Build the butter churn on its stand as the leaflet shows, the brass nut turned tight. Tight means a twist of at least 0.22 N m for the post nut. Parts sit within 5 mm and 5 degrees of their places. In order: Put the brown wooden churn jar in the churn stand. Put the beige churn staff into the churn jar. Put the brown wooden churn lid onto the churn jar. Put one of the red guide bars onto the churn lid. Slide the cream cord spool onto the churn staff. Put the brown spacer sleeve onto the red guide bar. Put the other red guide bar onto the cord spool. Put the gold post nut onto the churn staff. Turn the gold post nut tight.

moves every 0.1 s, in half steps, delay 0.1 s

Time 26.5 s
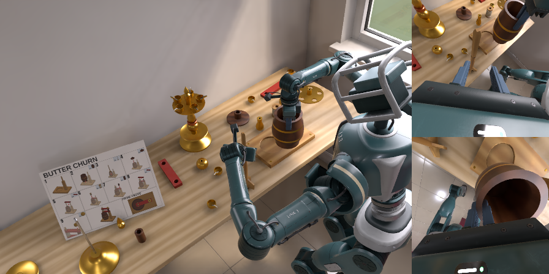C544 R551789549501600496513504599010e613746592 L507770502521571567596500470046e507738391

R433548553
R455544537503498500500
R477526522
hold
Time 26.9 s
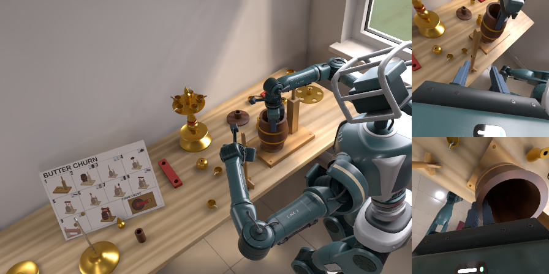C544 R539799558501600496510504599010e607751589 L507770502521571567596500470046e507738391

hold
R501498501
hold
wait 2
R500508503
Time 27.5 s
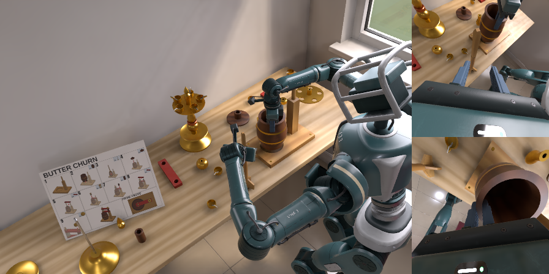C544 R538799558501600497510503599010e607751589 L507770502521571567595500470046e507738391

R500520506
R500524506
R500520503
R500518500
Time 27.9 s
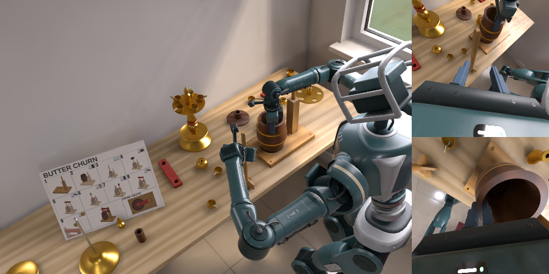C544 R538803559501600497510503599010e607753589 L507770502521571567595500470046e507738391

R500518500
R500510500
hold
hold
